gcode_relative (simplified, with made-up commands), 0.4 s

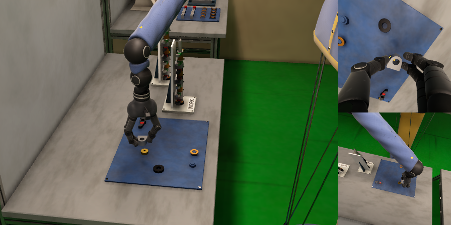R 784 -58 94, 1 0 -100, 96 27 1, 32, tips 0 -25 179, 15 32 178, -15 27 181. Base. Camera 666 1321 1022, 1 -86 -51, -100 -1 0

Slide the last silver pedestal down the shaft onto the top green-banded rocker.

G91 G1 X-22.8 Y-68.0 Z65.8 A0.1 B0.0 C15.5 S16.8
